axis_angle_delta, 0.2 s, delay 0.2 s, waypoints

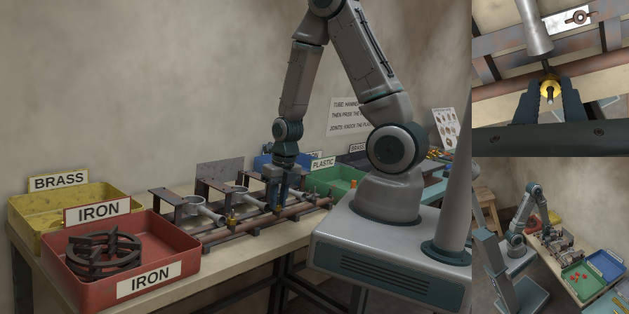R 356 -74 43, 1 0 -100, -48 -87 0, 23. Base. Camera -30 960 470, 44 -86 -26, -87 -48 9

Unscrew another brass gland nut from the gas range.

position: 0.1 -0.1 -0.2; rotation: -0.04 0.02 1.00 10.5; gripper: 3.8
base: 0.0 0.0 -0.1
